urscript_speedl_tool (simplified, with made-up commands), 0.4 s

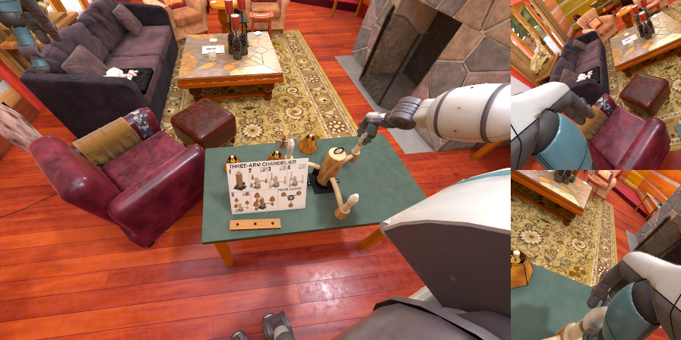R 494 654 662, 0 100 -1, 11 1 99, 29, tips 21 33 153, 34 83 154, 9 83 154. L -411 176 426, 0 100 0, 41 0 -91, 119, tips 22 14 152, 30 -130 154, 6 -130 154. Base. Camera 1511, 0 81 59, 100 0 0

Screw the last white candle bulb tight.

right: speedl(in_tool([0.000, -0.001, -0.002, 0.00, 0.00, -0.13]), a=5)
right: rq_move(207)
right: set_thumb([0.000, 0.007, 0.000])
right: set_index([0.000, -0.013, 0.000])
right: set_middle([0.000, 0.011, 0.000])
left: speedl(in_tool([0.000, 0.000, 0.000, 0.00, 0.00, 0.00]), a=5)
left: rq_move(0)
left: set_thumb([0.000, 0.000, 0.000])
left: set_index([0.000, 0.000, 0.000])
left: set_middle([0.000, 0.000, 0.000])
set_base([0.000, 0.000, 0.000])
